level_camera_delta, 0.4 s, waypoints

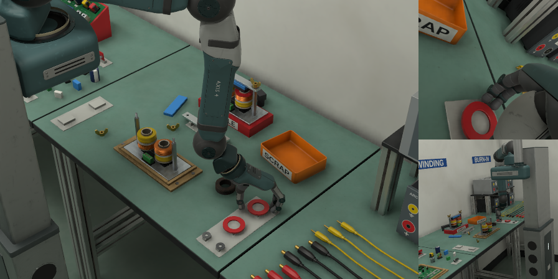R 111 1116 1137, 1 100 0, 100 -1 -6, 61, tips 15 8 124, 24 85 126, 6 85 126. Base. Camera 1136, 0 62 78, 100 1 0

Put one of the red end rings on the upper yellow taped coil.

R500500500500499499485t500508500i500492500m500491500 B500500500
